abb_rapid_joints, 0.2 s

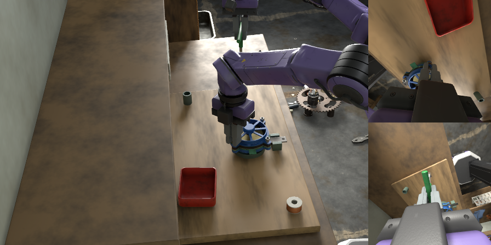R joints 107 67 103 101 -8 -158 -153, 452 -339 215, 0 0 -100, -99 17 0, 11. L joints 139 -4 43 84 -6 -76 124, 492 -19 97, 0 0 -100, 81 -59 0, 9. Torso joints 606. Base. Camera 538 1027 982, 6 -78 -62, -100 -1 -7
T_ROB_R: MoveAbsJ [107.2,67.0,102.8,101.5,-8.1,-157.6,-153.3], vmax, fine, tool0;
T_ROB_R: g_MoveTo 11.1;
T_ROB_L: MoveAbsJ [139.1,-3.5,42.7,83.8,-5.6,-76.0,124.2], vmax, fine, tool0;
T_ROB_L: g_MoveTo 8.9;
Set_torso [606.4];
Set_base [0.0,0.0,0.0];

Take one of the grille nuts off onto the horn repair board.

T_ROB_R: MoveAbsJ [107.3,66.9,102.7,101.5,-8.0,-157.6,-153.2], vmax, fine, tool0;
T_ROB_R: g_MoveTo 0.0;
T_ROB_L: MoveAbsJ [139.6,-3.9,42.6,83.5,-4.9,-76.8,125.2], vmax, fine, tool0;
T_ROB_L: g_MoveTo 0.0;
Set_base [-0.2,0.0,0.0];
